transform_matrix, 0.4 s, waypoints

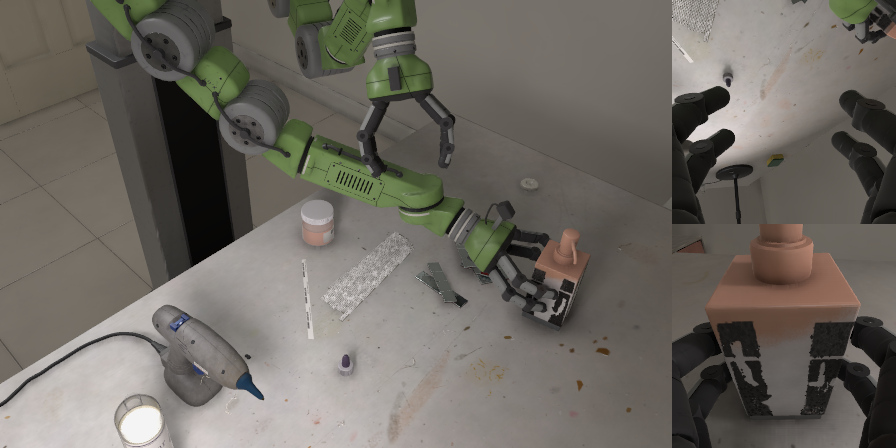R 752 117 66, 95 18 -26, 19 -98 0, 64, tips 19 -40 146, 18 40 147, -18 40 147, -18 -40 147. L 548 -14 266, 45 -23 -86, 77 58 25, 80, tips 18 48 147, 18 -48 147, -18 -48 147, -18 48 147. Camera 989 -619 782, -53 54 -65, 71 70 0
right matrix: 0.254 0.191 0.948 0.752 0.052 -0.982 0.184 0.117 0.966 0.003 -0.259 0.066; gripper: 0.064; thumb: 0.019 -0.040 0.146; index: 0.018 0.040 0.147; middle: -0.018 0.040 0.147; ring: -0.018 -0.040 0.147
left matrix: -0.447 0.773 0.450 0.548 0.780 0.583 -0.228 -0.014 -0.439 0.249 -0.863 0.266; gripper: 0.080; thumb: 0.018 0.048 0.147; index: 0.018 -0.048 0.147; middle: -0.018 -0.048 0.147; ring: -0.018 0.048 0.147

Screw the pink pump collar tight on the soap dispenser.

right matrix: 0.254 0.192 0.948 0.752 0.052 -0.981 0.185 0.117 0.966 0.002 -0.259 0.066; gripper: 0.082; thumb: 0.019 -0.049 0.147; index: 0.018 0.049 0.147; middle: -0.018 0.050 0.147; ring: -0.018 -0.049 0.147
left matrix: -0.447 0.773 0.450 0.548 0.780 0.583 -0.228 -0.014 -0.439 0.249 -0.864 0.266; gripper: 0.081; thumb: 0.018 0.048 0.146
